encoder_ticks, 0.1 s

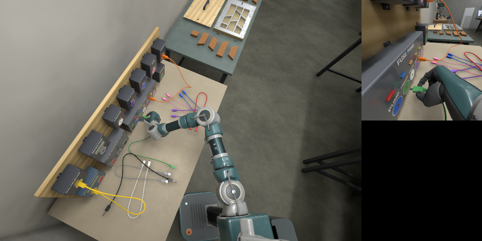R joints 86 87 -121 89 -148 65 -12, 415 -676 87, 52 -32 -79, -53 -85 0, 1, tips 15 36 124, 20 58 125, 6 45 63, -10 43 56, -22 42 50. Torso joints 781. Base. Camera 331 -169 1211, -11 -39 -91, -99 9 9
3023,3035,674,3060,365,2792,1911,1,15,36,124,20,58,125,6,45,63,-10,43,56,-22,42,50,781,0,0,2048

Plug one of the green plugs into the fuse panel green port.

3018,3019,677,3054,380,2823,1949,0,20,58,115,20,36,115,6,45,63,-10,44,56,-22,42,50,781,0,0,2048
